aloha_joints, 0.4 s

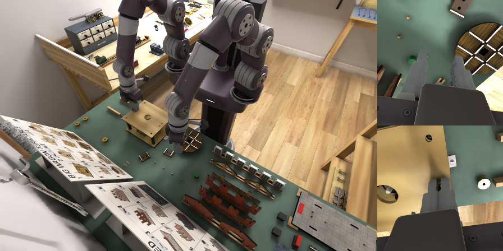R joints 7 7 33 115 0 24 -8, 354 -227 862, 1 0 -100, 1 -100 0, 4. L joints -15 15 28 99 0 38 -51, 416 91 892, -1 0 -100, -92 -39 0, 34. Torso joints 640. Base. Camera 731 349 1508, -52 -36 -77, -58 82 1
[-0.270, 0.268, 0.486, 1.729, -0.002, 0.663, -0.896, 0.36, 0.129, 0.127, 0.582, 2.008, -0.001, 0.415, -0.139, 0.04, 0.640, 0.000, 0.000, 0.000]

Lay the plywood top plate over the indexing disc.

[-0.270, 0.267, 0.486, 1.729, -0.001, 0.663, -0.896, 0.36, 0.150, 0.154, 0.591, 1.990, 0.064, 0.408, -0.220, 0.00, 0.640, 0.000, 0.000, 0.000]
